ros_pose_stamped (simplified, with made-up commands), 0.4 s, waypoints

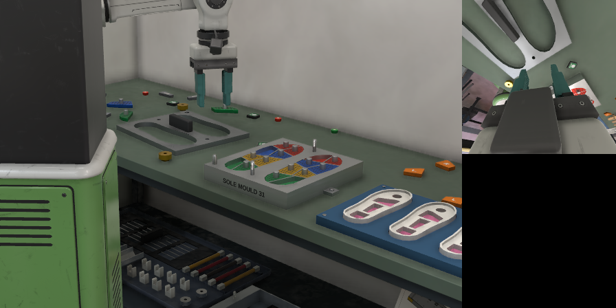R 616 -215 100, -4 -1 -100, 27 -96 0, 48. Base. Camera -972 -242 531, 94 -1 -33, 0 -100 1
pose: {position: {x: 0.6156, y: -0.2154, z: 0.0999}, orientation: {x: 0.990, y: 0.137, z: -0.022, w: 0.004}}
gripper: {position: 0.0478}
base: {forward: 0.0000, left: 0.0000, turn_left: 0.000}

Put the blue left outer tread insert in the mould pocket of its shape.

pose: {position: {x: 0.7367, y: -0.1146, z: 0.1002}, orientation: {x: 0.982, y: 0.191, z: -0.013, w: 0.003}}
base: {forward: 0.0000, left: 0.0001, turn_left: 0.000}
